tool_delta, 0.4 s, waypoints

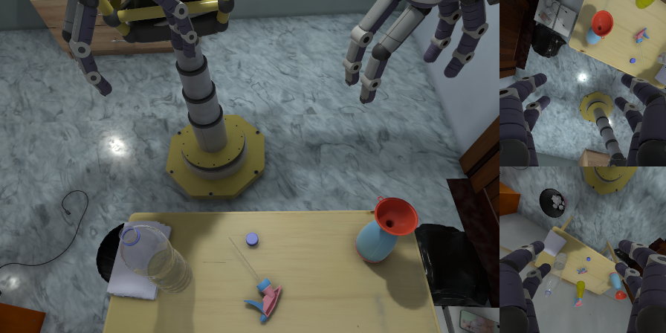R -252 428 535, 6 99 -16, 83 4 56, 167, tips 29 -99 235, 29 93 235, -29 93 235, -29 -93 235. L 272 447 486, -3 99 -14, -93 -7 -36, 167, tips 29 99 235, 29 -94 235, -29 -94 235, -29 94 235. Camera 843, -6 85 53, 100 7 0

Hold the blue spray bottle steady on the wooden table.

R472465579500470481469t500514500i500480500m500480500r500520500 L510492573487521512472t500487500i500518500m500518500r500482500
